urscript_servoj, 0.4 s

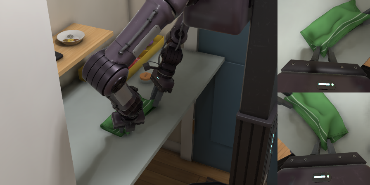R joints 44 37 -112 95 -11 -35 70, 315 -60 30, 24 29 -93, 77 -64 0, 22. L joints 34 49 -104 94 2 -22 56, 333 133 22, 34 -36 -87, -73 -68 0, 26. Torso joints 886. Base. Camera -323 1167 995, 42 -72 -55, -88 -48 -3
servoj([0.7711, 0.6402, -1.9577, 1.6614, -0.1986, -0.6083, 1.2274]) # right
rq_move(203) # right
servoj([0.5987, 0.8600, -1.8235, 1.6382, 0.0347, -0.3913, 0.9689]) # left
rq_move(195) # left
set_torso([0.886])
set_base([0.000, 0.000, 0.0000])

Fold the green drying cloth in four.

servoj([0.7705, 0.6402, -1.9557, 1.6621, -0.2024, -0.6090, 1.2291]) # right
rq_move(222) # right
servoj([0.5988, 0.8599, -1.8223, 1.6379, 0.0313, -0.3893, 0.9714]) # left
rq_move(213) # left
set_base([0.000, 0.000, 0.0002])
